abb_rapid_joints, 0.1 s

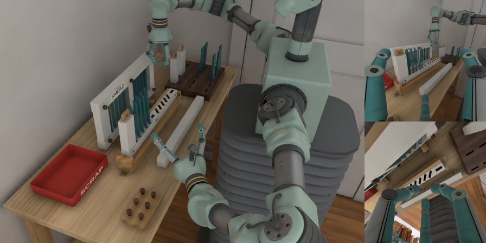R joints 105 39 -92 91 -113 117 -5, 519 -203 214, -4 7 -100, -95 -32 1, 28, tips 0 -22 146, 19 11 146, -19 11 146. L joints 58 99 -101 138 -126 -41 -36, 320 236 196, 56 -83 6, -74 -46 50, 142, tips 0 82 147, 71 -41 147, -71 -41 147. Torso joints 342. Base. Camera 124 945 847, 20 -76 -61, -96 -27 2
T_ROB_R: MoveAbsJ [105.1,38.9,-91.6,90.9,-113.5,117.3,-4.8], vmax, fine, tool0;
T_ROB_R: g_MoveTo 28.1;
T_ROB_R: Set_thumb [0.0,-22.0,146.3];
T_ROB_R: Set_index [19.1,11.2,146.3];
T_ROB_R: Set_middle [-18.9,11.2,146.1];
T_ROB_L: MoveAbsJ [57.5,99.3,-100.9,138.1,-126.2,-41.5,-36.4], vmax, fine, tool0;
T_ROB_L: g_MoveTo 142.1;
T_ROB_L: Set_thumb [0.0,82.0,146.6];
T_ROB_L: Set_index [71.1,-41.0,146.5];
T_ROB_L: Set_middle [-71.1,-41.0,146.5];
Set_torso [342.2];
Set_base [0.0,0.0,0.0];

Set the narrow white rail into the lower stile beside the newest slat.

T_ROB_R: MoveAbsJ [107.0,46.9,-95.1,90.2,-116.2,118.8,-5.9], vmax, fine, tool0;
T_ROB_R: g_MoveTo 29.0;
T_ROB_R: Set_thumb [0.0,-22.6,146.3];
T_ROB_R: Set_index [19.3,11.4,146.3];
T_ROB_R: Set_middle [-19.3,11.7,146.1];
Set_base [0.0,0.1,0.0];
